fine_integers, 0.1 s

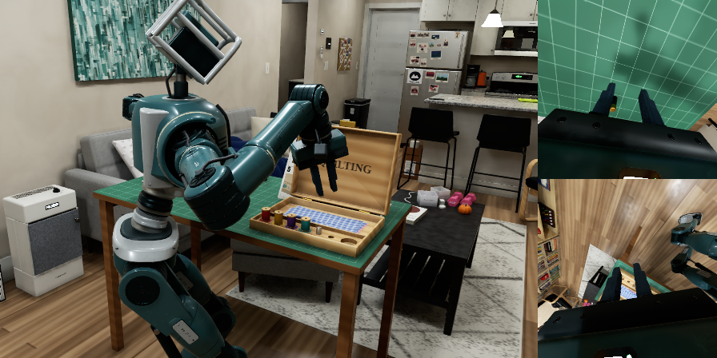R 321 -342 299, 30 13 -94, -95 5 -30, 22. L 118 669 121, -5 1 -100, -65 -76 3, 42. Base. Camera -38 -1190 594, 25 92 -29, 97 -25 3
32133,-34180,29937,-19617,20269,-1642,2171,11845,66907,12103,29331,-10957,-783,4174,0,0,0

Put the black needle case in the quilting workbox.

32153,-34174,29955,-19619,20272,-1644,2171,8350,71570,11628,29734,-10390,-627,4174,2,3,1
